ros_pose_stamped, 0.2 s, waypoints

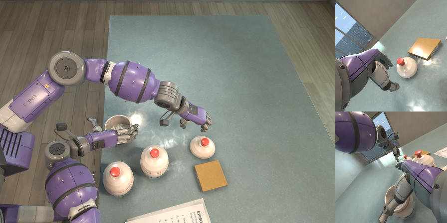R 398 318 146, 22 86 -46, 97 -25 0, 96, tips 15 -36 106, 21 130 107, 4 130 108, -13 131 105. L 691 298 101, 7 6 -100, -98 21 -6, 56, tips 15 -11 124, 21 -82 125, 4 -83 125, -12 -83 122. Camera 509 -81 862, 10 51 -85, 99 -9 6
right_pose: {position: {x: 0.3983, y: 0.3181, z: 0.1462}, orientation: {x: -0.675, y: -0.522, z: -0.412, w: 0.320}}
right_gripper: {position: 0.0960}
right_thumb: {thumb_x: 0.0151, thumb_y: -0.0360, thumb_z: 0.1065}
right_index: {index_x: 0.0211, index_y: 0.1296, index_z: 0.1070}
right_middle: {middle_x: 0.0038, middle_y: 0.1301, middle_z: 0.1084}
right_ring: {ring_x: -0.0127, ring_y: 0.1308, ring_z: 0.1049}
left_pose: {position: {x: 0.6908, y: 0.2985, z: 0.1007}, orientation: {x: -0.628, y: 0.777, z: 0.002, w: 0.048}}
left_gripper: {position: 0.0564}
left_thumb: {thumb_x: 0.0154, thumb_y: -0.0111, thumb_z: 0.1243}
left_index: {index_x: 0.0210, index_y: -0.0823, index_z: 0.1249}
left_middle: {middle_x: 0.0041, middle_y: -0.0827, middle_z: 0.1251}
left_ring: {ring_x: -0.0124, ring_y: -0.0832, ring_z: 0.1216}

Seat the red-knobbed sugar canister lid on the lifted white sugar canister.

right_pose: {position: {x: 0.3988, y: 0.3183, z: 0.1460}, orientation: {x: -0.678, y: -0.525, z: -0.407, w: 0.316}}
right_middle: {middle_x: 0.0038, middle_y: 0.1300, middle_z: 0.1084}
right_ring: {ring_x: -0.0126, ring_y: 0.1310, ring_z: 0.1048}
left_pose: {position: {x: 0.7117, y: 0.2778, z: 0.0971}, orientation: {x: -0.636, y: 0.770, z: 0.003, w: 0.048}}
left_gripper: {position: 0.0566}
left_thumb: {thumb_x: 0.0155, thumb_y: -0.0108, thumb_z: 0.1243}
left_index: {index_x: 0.0210, index_y: -0.0824, index_z: 0.1247}
left_middle: {middle_x: 0.0040, middle_y: -0.0830, middle_z: 0.1248}
left_ring: {ring_x: -0.0125, ring_y: -0.0831, ring_z: 0.1216}
